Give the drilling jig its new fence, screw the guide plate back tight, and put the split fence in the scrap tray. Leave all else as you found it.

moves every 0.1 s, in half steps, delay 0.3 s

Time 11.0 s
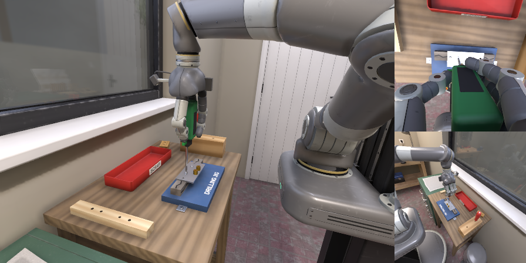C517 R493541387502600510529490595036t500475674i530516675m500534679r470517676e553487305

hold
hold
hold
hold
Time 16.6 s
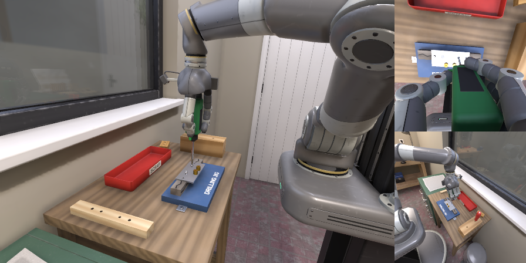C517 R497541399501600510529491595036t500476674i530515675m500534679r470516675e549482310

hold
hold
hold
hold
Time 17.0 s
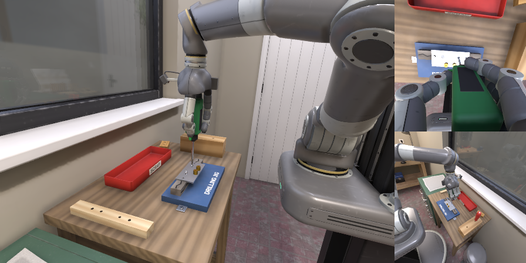C517 R497541399501600510529491595036t500476674i530515675m500534679r470516675e549482310

R500502502
R500492502
R500484500
R502478502
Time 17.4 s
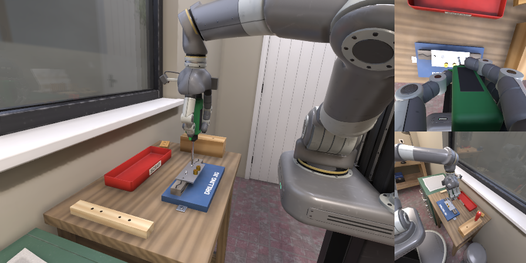C517 R497541399501600510529491595036t500475674i530515675m500534679r470516675e549482310

R504468510
R510460525
R526466556
R542480588
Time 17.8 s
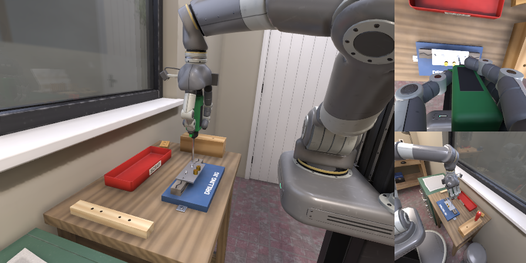C517 R497538399501600509529491595036t500475675i530515675m500534679r470516675e550480311

R547486608
R550488611
R548492612
R546496614
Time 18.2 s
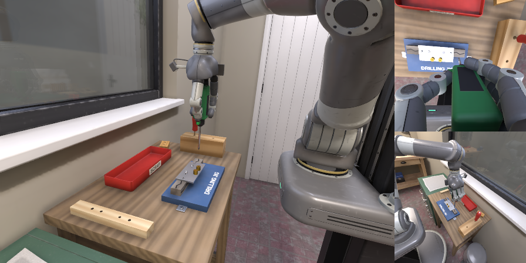C517 R504532414501600509528491595036t500475675i530515675m500534679r470516675e548473318

R539500611
R535502599
R527504576
R517502552
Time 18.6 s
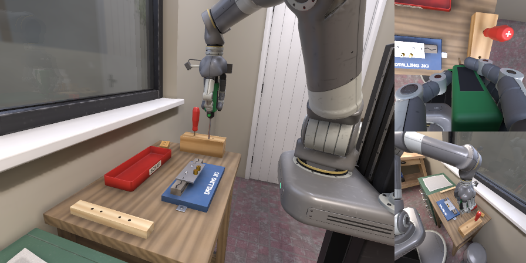C517 R514531439501600508529492595036t500475675i530515675m500534679r470516675e542462336

R506500525
hold
hold
hold
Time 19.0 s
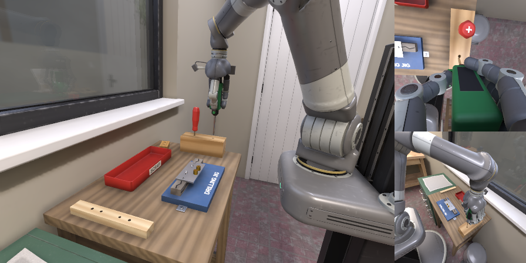C517 R519531454501600508529492595036t500475675i530515675m500534679r470516675e539457352

R500508500
R500518498500502500500
R500524498
R500528498
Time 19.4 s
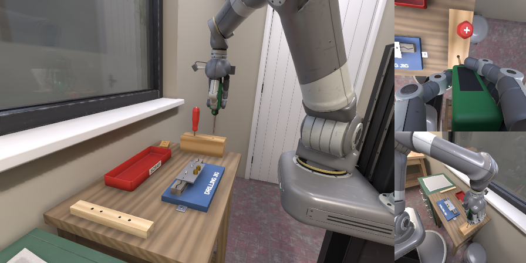C517 R519532455501600509528491595036t500475675i530515675m500534679r470516675e539457352

R502542500
R500558500
R500560500
R500550500
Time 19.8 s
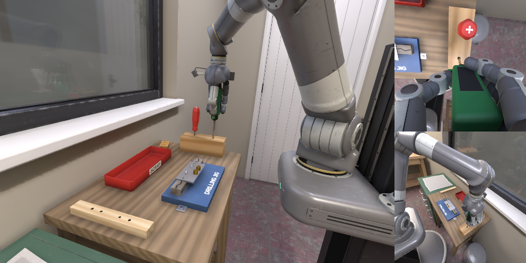C517 R519538454501600509529491595036t500475675i530515675m500534679r470516675e537458352

R502526500
R500506500
hold
hold
